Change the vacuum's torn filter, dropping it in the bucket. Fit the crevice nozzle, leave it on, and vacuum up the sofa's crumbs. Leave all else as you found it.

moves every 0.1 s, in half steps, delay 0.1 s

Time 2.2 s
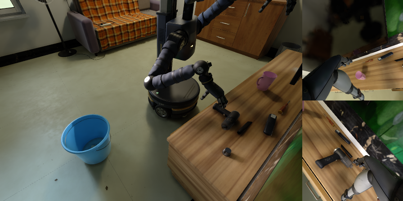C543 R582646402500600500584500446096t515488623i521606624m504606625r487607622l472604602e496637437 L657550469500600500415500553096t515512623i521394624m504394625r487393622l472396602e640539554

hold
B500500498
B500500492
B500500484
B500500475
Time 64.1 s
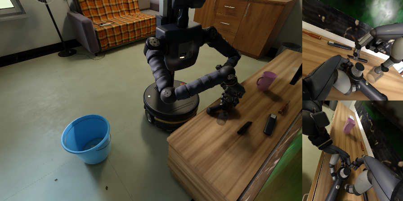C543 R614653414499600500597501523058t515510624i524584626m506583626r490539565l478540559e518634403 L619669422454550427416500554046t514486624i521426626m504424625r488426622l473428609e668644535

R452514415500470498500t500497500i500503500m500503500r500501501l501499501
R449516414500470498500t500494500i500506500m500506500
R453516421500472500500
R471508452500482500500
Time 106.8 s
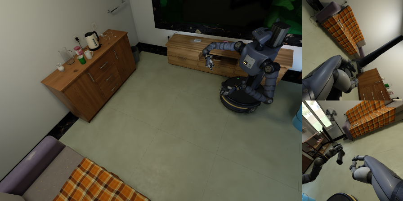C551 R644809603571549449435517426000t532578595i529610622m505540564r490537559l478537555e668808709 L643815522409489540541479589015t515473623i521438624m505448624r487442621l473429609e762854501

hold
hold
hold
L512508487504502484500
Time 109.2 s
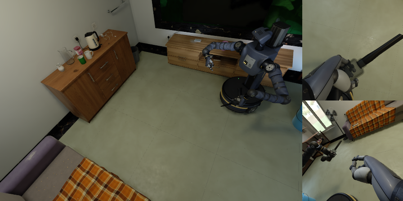C551 R644809603571549449435517426000t532578595i529610622m505540564r490537559l478537555e669808709 L672842494461562568492424564015t516473623i521438624m505448624r487442621l473429609e766816470

L524522473510506467500
L523522475510508467500
L521522476508508469500e472494498
L512512485505504480500e482490496
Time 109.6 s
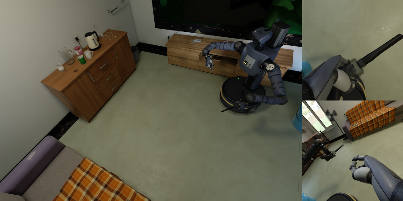C551 R644809603571549449435517426000t532578595i529610622m505540564r490537559l478537555e669808709 L678848488480564574476423560015t516473623i521438624m505448624r487442621l473429609e760815470

L505502495t501479495
hold
hold
hold
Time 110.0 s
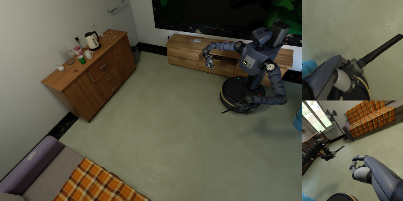C551 R644809603571549449435517426000t532578595i529610622m505540564r490537559l478537555e669808709 L678848488482564575475424559015t516473623i521438624m505447624r487442621l473429609e759815470

B503500500
B508500500
B515500500
B521500500
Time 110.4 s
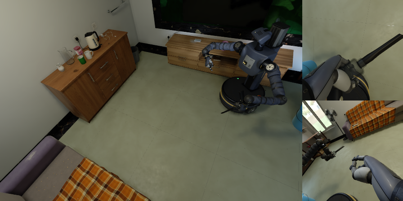C551 R641809602571549449435517426000t532578595i529610622m505540564r490537559l478537555e665808708 L675848487482564575475424559015t516473623i521438624m505447624r487442621l473429609e756815469

B526500499
B532500499
L500498500500500498500 B537500498
B542500498
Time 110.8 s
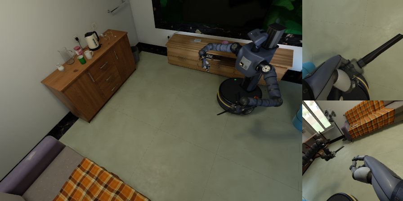C551 R628809598570549449435517426000t532578595i529610622m505540564r490537559l478537555e653808703 L662848482482564575475424559015t516473623i521438624m505447624r487442621l473429609e743815464

B547500498
B551500499
B555500498
Lt500478494i500510498 B559500498
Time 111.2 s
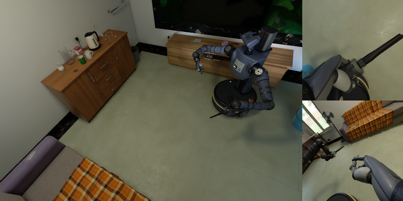C551 R607809590570549449434517427000t532578595i529610622m505540564r490537559l478537555e632808696 L640848475483564575475424559015t516473623i521438624m505447624r487442621l473429609e721815456

B562500498
B565500498
B568500497
B569500497
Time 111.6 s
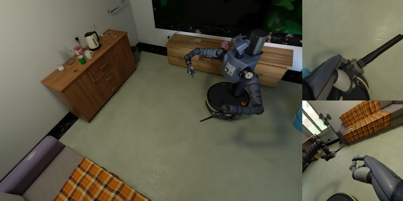C551 R576809580570549448434517427000t532578595i529610622m505540564r490537559l478537555e606808687 L608848464483564575475424560016t515473623i522437625m505447624r488442621l473429609e693815446

B570500498
B572500498
Lt501478494i499512496m500505497l500501500 B572500497
B572500497
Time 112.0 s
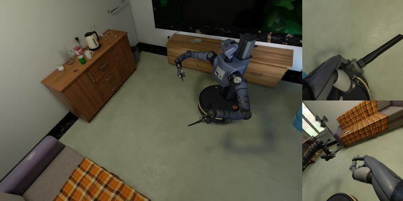C551 R546809570570549448433517427000t532578595i529610622m505540564r490537559l478537555e576808677 L578848454484564575476424560015t515473623i521438624m505448624r488442621l473429609e662815436

B571500497
B570500498
B569500498
B567500498
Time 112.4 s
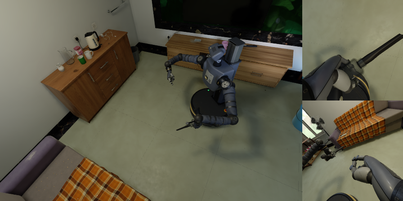C551 R520809562569549447433517428000t532578595i529610622m505540564r490537559l478537555e547808667 L551848445484564575476424560015t516473623i521438624m504448624r487442621l473428609e632815425

B564500497
B561499498
B558500498
B554500500
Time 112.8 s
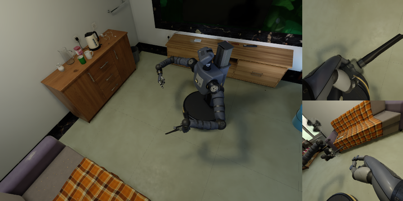C551 R494809554569549447432517428000t532578595i529610622m505540564r490537559l478537555e522808659 L524848437485564575476424560015t516473623i521438624m504448624r487442621l473428609e604815416

B549500499
B545500498
B540500499
B535500499
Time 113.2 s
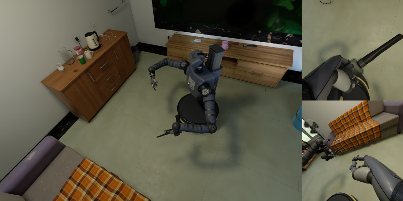C551 R475809548569549447432517428000t532578595i529610622m505540564r490537559l478537555e503808652 L504848431485564575476424560015t516473623i521438624m504448624r487442621l473428609e585815410

B530500499
B524500499
Li500510498m500504499l501501500 B518500499
B512500499
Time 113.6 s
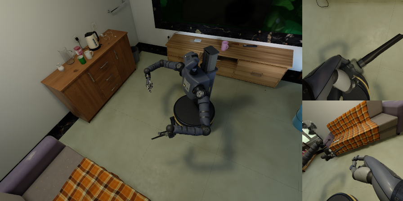C551 R464809544569549446432517429000t532578595i529610622m505540564r490537559l478537555e493808649 L493848428485564575477424560015t516473623i521438624m504448624r487442621l473428609e574815407

B506500500
B503500501
B505500501
B511500500
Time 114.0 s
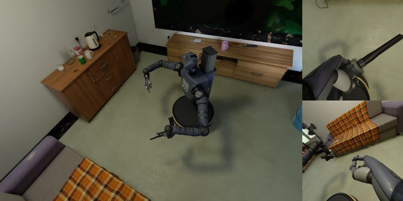C551 R462809544568549446432517429000t532578595i529610622m505540564r490537559l478537555e491808649 L491848427485564575477424560016t516473623i522437625m504447625r487442621l473428609e571815406

B518500500
B524500499
B529500499
B534500498
